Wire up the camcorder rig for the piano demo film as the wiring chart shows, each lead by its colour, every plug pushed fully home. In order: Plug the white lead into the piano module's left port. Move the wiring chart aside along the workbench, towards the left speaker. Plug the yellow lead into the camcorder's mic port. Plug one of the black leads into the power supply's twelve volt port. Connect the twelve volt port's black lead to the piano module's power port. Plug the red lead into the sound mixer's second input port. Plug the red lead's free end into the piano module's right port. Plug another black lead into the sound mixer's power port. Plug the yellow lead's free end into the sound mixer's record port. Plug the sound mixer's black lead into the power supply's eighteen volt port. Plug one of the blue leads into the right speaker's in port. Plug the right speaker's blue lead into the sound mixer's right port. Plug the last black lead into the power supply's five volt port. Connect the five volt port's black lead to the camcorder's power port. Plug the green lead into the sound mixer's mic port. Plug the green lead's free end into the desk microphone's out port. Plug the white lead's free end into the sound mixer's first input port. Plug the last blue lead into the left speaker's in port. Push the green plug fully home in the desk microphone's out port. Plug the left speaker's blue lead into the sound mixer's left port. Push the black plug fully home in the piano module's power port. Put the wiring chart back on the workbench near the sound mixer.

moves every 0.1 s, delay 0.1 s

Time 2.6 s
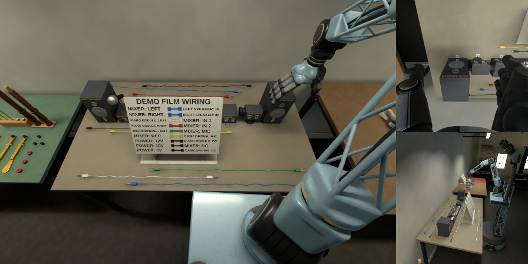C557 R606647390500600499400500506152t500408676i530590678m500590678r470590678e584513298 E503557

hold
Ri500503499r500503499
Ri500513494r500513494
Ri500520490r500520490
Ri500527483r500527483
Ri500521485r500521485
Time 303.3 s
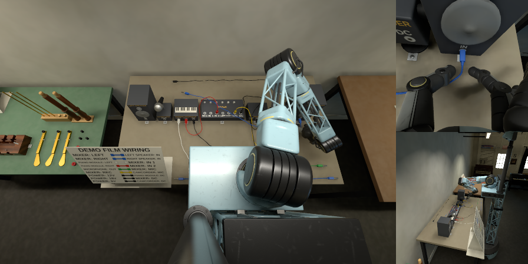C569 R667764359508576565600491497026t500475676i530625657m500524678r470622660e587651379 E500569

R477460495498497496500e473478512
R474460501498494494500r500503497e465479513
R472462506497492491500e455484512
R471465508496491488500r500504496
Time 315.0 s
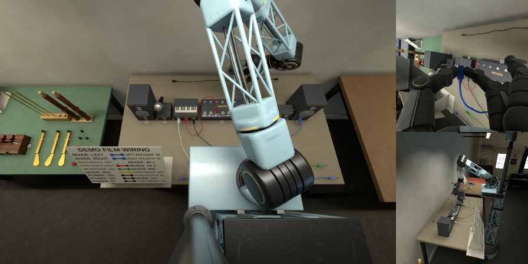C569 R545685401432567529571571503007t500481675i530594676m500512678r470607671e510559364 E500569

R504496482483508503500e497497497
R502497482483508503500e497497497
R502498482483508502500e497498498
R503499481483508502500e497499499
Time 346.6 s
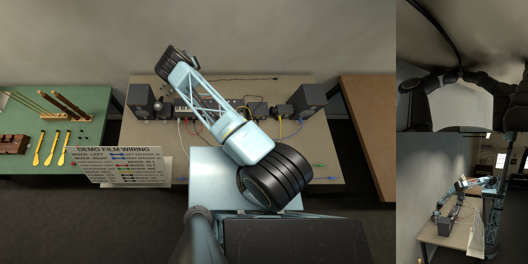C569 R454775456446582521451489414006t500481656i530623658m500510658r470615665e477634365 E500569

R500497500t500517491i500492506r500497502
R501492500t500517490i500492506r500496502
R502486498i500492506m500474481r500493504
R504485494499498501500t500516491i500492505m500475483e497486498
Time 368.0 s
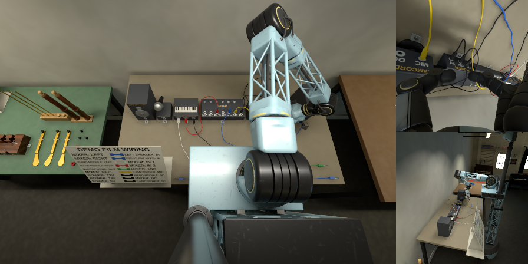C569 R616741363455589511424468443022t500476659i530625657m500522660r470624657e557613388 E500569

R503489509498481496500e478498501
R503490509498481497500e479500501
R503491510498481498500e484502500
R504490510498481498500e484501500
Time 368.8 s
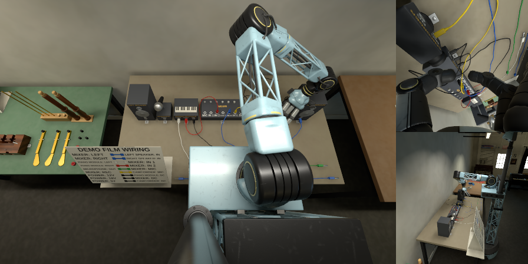C569 R619733370461591483466469411022t500476659i530625657m500522660r470624657e544614388 E500569

R504489510499481502500
R503489510499481502500e493499499
R503489510500482503500e492500499
R503488510500482503500
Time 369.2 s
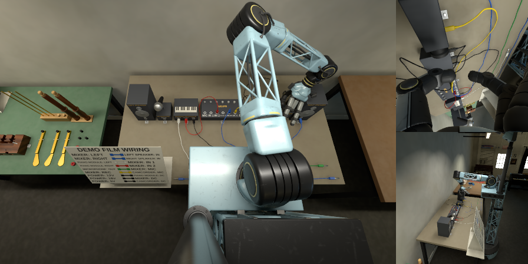C569 R620727374465589473490467406022t500476659i530625657m500522660r470624657e542612388 E500569

R504488509500481504500
R504490509500481505500
R504489510500482505500e499498500
R503488510500482505500
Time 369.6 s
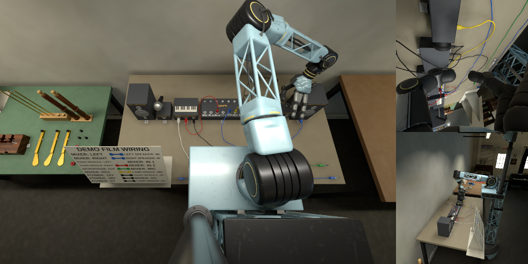C569 R622722378468587462523468408022t500476659i530625657m500522660r470624657e541611388 E500569

R503489509500482505500
R504489509501482506500
R504488509501482506500
R504488509501482506500e499494499
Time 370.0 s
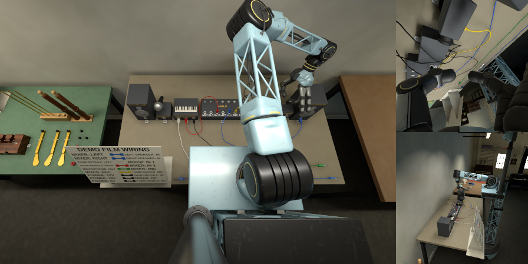C569 R624717382472585456546472416022t500476659i530625657m500522660r470624657e541609387 E500569

R503489509501482506500e501497500
R503490509502482507500e501493499
R504490509502482507500e502491499
R504490509502483507500e503492499
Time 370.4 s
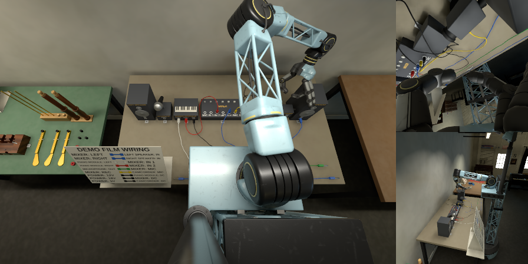C569 R625713385476584451570480431022t500476659i530625657m500522660r470624657e542606387 E500569

R504490509502483508500e504492499
R504492510502483508500
R504492510502483507500
R504493510503482507500
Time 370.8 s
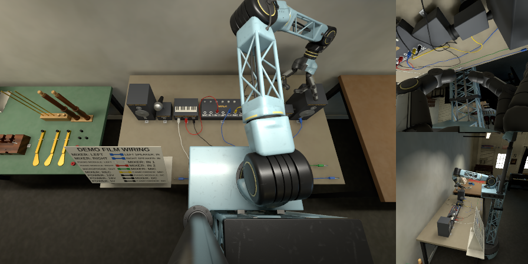C569 R628709390480583448589492454022t500476659i530625657m500522660r470624657e544602387 E500569

R504494510503482508500
R504495510503483508500
R504497511503483507500e502495499
R505498511503483507500e503499500
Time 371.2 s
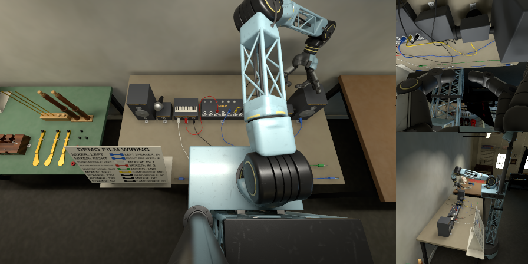C569 R629706395485583447598505480022t500476659i530625657m500522660r470624657e546598386 E500569

R504500511503483507500
R506501511503483507500
R506503512504483508500
R505505513504483508500
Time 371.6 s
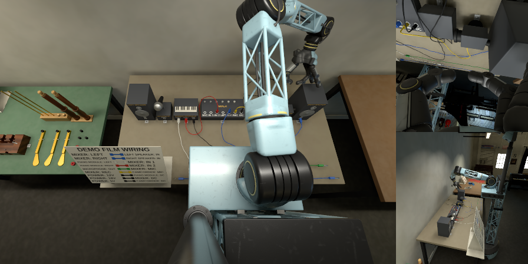C569 R632707400489584448598517506022t500476659i530625657m500522660r470624657e549597386 E500569

R505507513504483507500
R506509514504483506500
R506512515504482506500
R506515516504482506500e507506501
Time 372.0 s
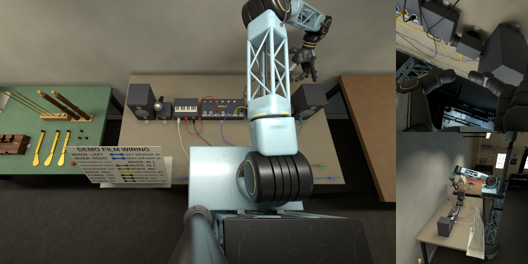C569 R635711406493586450591526533022t500476659i530625657m500522660r470624657e553597386 E500569

R506517516504483507500e508509501
R507519516504483506500
R507520515504484505500
R504513509503490503500
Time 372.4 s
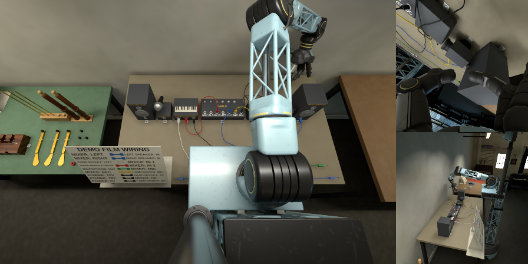C569 R637718412497588453578532553022t500476659i530625657m500522660r470624657e556600386 E500569

R502504503502496501500
hold
hold
R503511508502493502500
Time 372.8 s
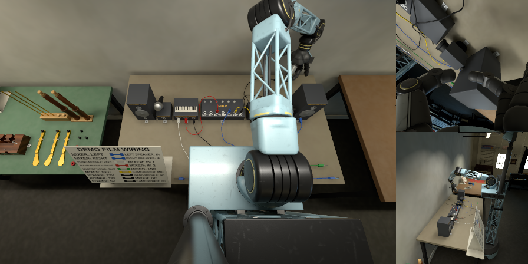C569 R638720414498589455574532559022t500476659i530625657m500522660r470624657e558601386 E500569

R506522515503485505500
R508528517503482506500
R508530517504482505500
R507531516504482505500e510519500
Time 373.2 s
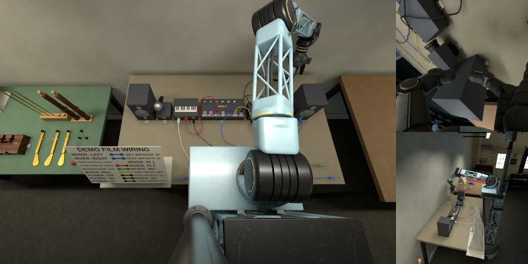C569 R641731421501591458555534576022t500476659i530625657m500522660r470624657e564608387 E500569

R506531516504482504500e509521501
R506532515504482504500e508520500
R506532513504483504500
R505528510504486503500
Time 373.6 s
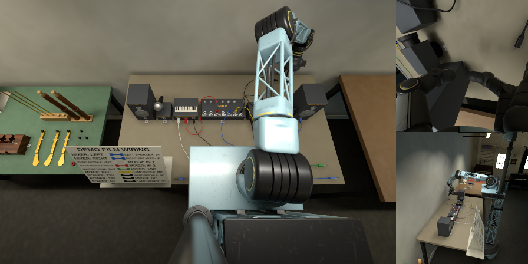C569 R644745427505593464530533589022t500476659i530625657m500522660r470624657e569618387 E500569

R504524507503489502500
R502517505502493501500
R501511503
R500504501501499500500
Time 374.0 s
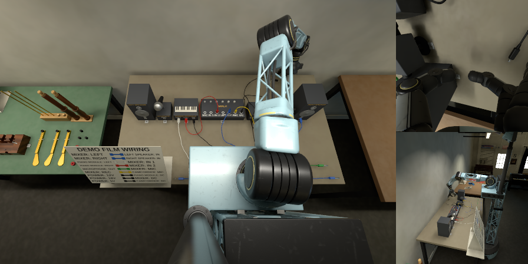C569 R645753430507594466519532593022t500476659i530625657m500522660r470624657e571622387 E500569

R500501500
hold
hold
R502507500
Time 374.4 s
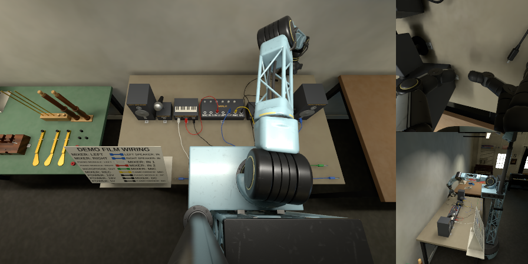C569 R645753430507594467519531593022t500476659i530625657m500522660r470624657e571623386 E500569

R503513500
R504520500
R504522501
R502520500
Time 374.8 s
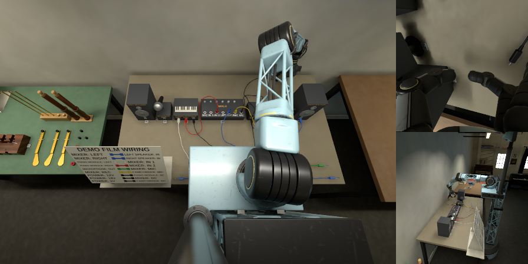C569 R646760430507594467519531593022t500476659i530625657m500522660r470624657e573627386 E500569

R501516500
R499510499
R498505495
R495501490
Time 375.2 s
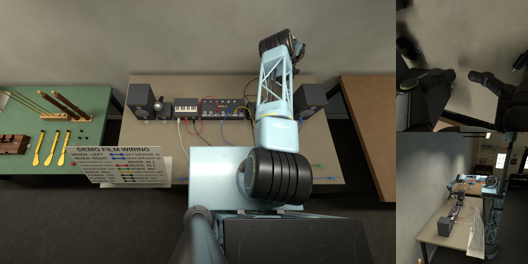C569 R647766430507594467519531593022t500476659i530625657m500522660r470624657e576634385 E500569

R492500484e485488504
R489500480
R489499480
R490499479
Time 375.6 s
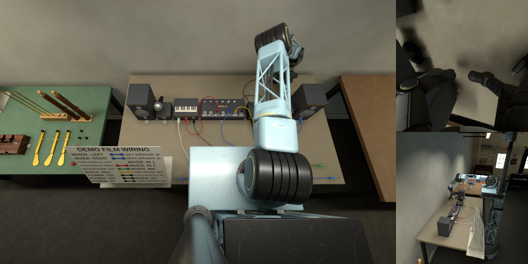C569 R643766423507594467519531593022t500476659i530625657m500522660r470624657e571629386 E500569

R489500479
R488500480
R489499480
R492497484
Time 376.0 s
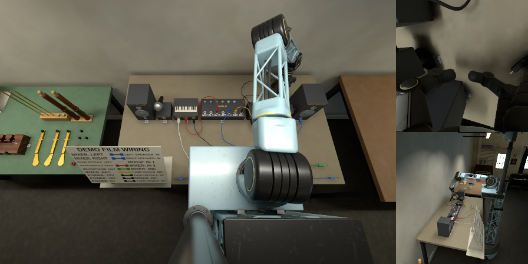C569 R638766414507594468519531593022t500476659i530625657m500522660r470624657e565622387 E500569

R495495489
R498487497e491490500
R500479502e493487500
R501478504
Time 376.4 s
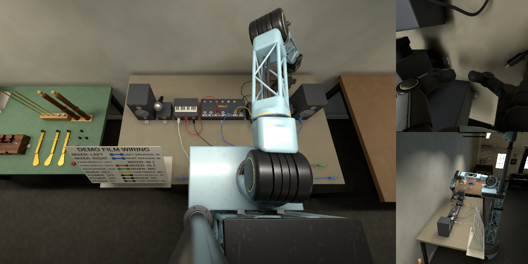C569 R636762411507594468519531593022t500476659i530625657m500522660r470624657e562617388 E500569

R502483503
R501490502
R500497500
hold
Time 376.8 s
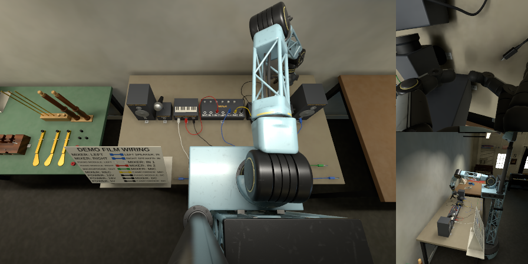C569 R637756412507594467519531593022t500476659i530625657m500522660r470624657e561612387 E500569

hold
R500497501500501499500
R499494501
R499492503501502497500
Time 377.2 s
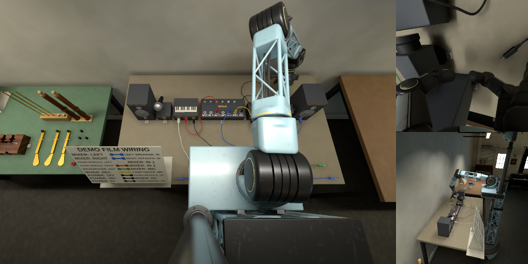C569 R637755412508594467520531593022t500476659i530625657m500522660r470624657e560611387 E500569

R499491506502505495500
R497494511503508493500
R497499515503509490500
R496505518504510489500
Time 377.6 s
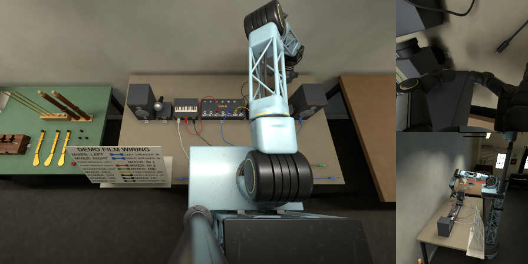C569 R636753416514594470533525591022t500476659i530625657m500522660r470624657e554612388 E500569

R496508521505511489500
R496509522506512489500
R497508523506512488500e476526501
R497508523506511488500e477527499
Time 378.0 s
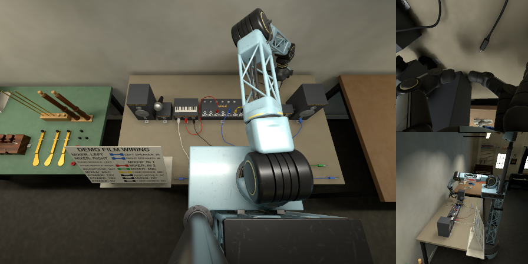C569 R635756426525593473552511585022t500476659i530625657m500522660r470624657e544621388 E500569

R497508523506510489500e480526498
R498508521506509491500e486524498
R499510516506507493500
R499508511504504495500
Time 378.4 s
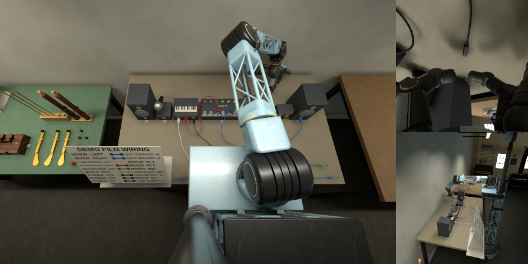C569 R634760435534591476564496577022t500476659i530625657m500522660r470624657e539632387 E500569

R499507505502502497500
hold
R500501500501500499500
hold
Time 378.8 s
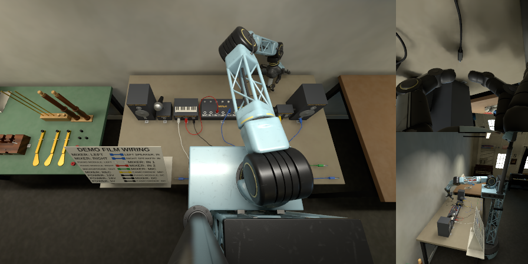C569 R634761436537590478565492575022t500476659i530625657m500522660r470624657e537634387 E500569

hold
R501503500
R501508500500501500500
R501515499
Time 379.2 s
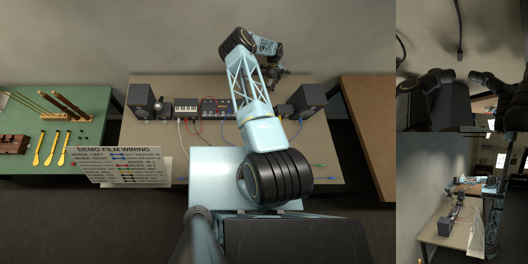C569 R634762436537590478565492575022t500476659i530625657m500522660r470624657e537635387 E500569

R501519499
R501521500
R500522500500501501500
R500519500
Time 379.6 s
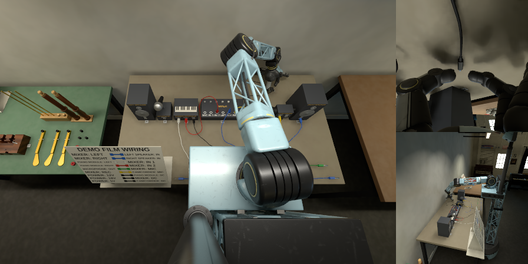C569 R635772436536590477566493574022t500476659i530625657m500522660r470624657e541643386 E500569

R501514499
R500509500
R499505501
Rt500499500
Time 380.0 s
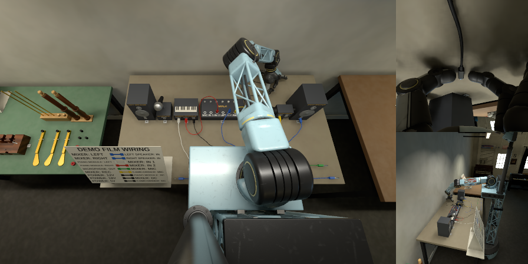C569 R635776436536590476567493574022t500477657i530625657m500522660r470624657e543646386 E500569

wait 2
Rt500498502
Rt500500502m500498500
R499504500t500499501m500498499
R497505500t500503499i500496504m500492496r500496503
Rt500507498i500493506m500486493r500493506
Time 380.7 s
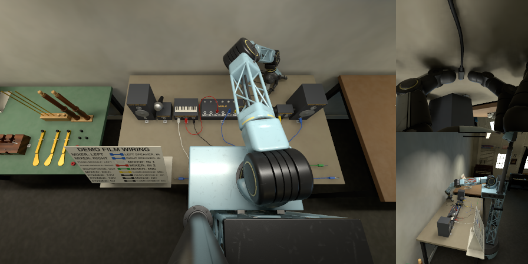C569 R635776436535591477567493574020t500477656i530625657m500521660r470624657e544645386 E500569

R497505501t500509497i500493506m500485492r500492506
R498504500500500499500t500513496i500493506m500482490r500492506
R498503500t500514494i500492506m500480488r500492506
R498502500r500492505
